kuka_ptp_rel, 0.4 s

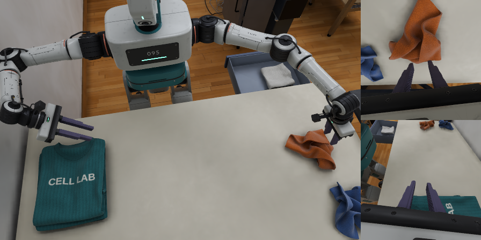R joints 131 92 -119 108 -43 78 -63, 384 -294 993, 14 75 -64, 98 -18 0, 32. L joints 100 57 -103 40 -96 81 -105, 538 669 889, 10 26 -96, -99 -1 -11, 42. Torso joints 278. Base. Camera 843 -6 1871, -45 7 -89, 18 98 -2

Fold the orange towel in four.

L: PTP_REL {A1 -1.04, A2 -1.72, A3 -1.57, A4 -0.41, A5 -2.22, A6 -0.26, A7 -9.59}
